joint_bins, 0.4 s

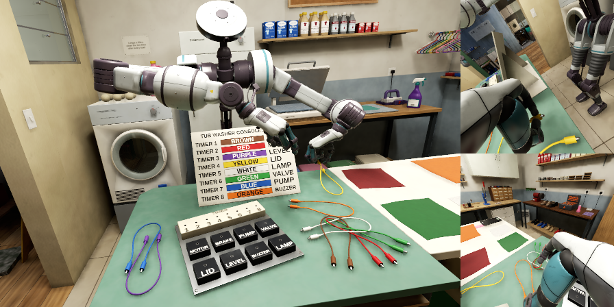R joints 117 33 -104 110 75 -35 69, 645 136 241, -24 44 -87, 88 47 -1, 54, tips 22 3 153, 21 101 154, 9 55 93. L joints 15 60 2 119 96 -88 -64, 442 362 67, -4 1 -100, 3 100 0, 0, tips 24 -43 133, 27 -70 136, 9 -56 79. Torso joints 509. Base. Camera 1442 -127 536, -93 8 -35, 11 99 -7

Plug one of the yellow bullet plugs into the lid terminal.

128 128 128 128 128 128 128 67 128 139 128 129 120 128 128 128 128 163 142 129 131 155 116 183 0 128 128 128 128 128 128 128 128 128 128 128 128 128
